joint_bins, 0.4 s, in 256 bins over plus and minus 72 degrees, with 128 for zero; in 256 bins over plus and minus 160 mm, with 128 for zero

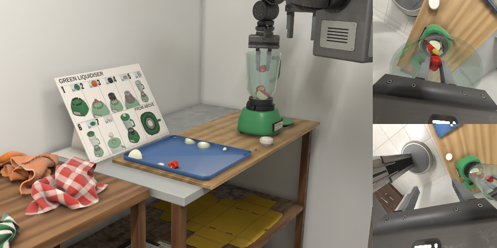R joints 128 -7 -98 120 -60 26 121, 321 40 405, 0 0 -100, 98 17 0, 82. L joints 103 -9 -119 69 -65 23 -56, 569 -12 264, 0 0 -100, 71 71 0, 25. Torso joints 927. Camera -840 1143 534, 83 -49 -26, -50 -86 1

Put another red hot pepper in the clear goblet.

128 128 128 127 128 128 127 191 127 128 127 128 129 127 128 100 128
